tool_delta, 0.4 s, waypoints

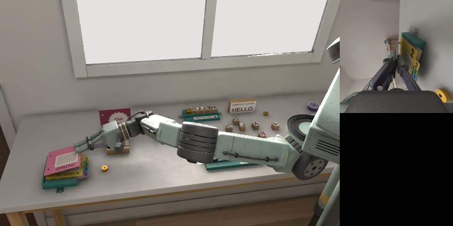R -294 735 806, -92 22 -33, 22 97 4, 1. Base. Camera 815, 1 58 81, 100 -2 0

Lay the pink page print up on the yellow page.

R500503501500500500499 B500500500
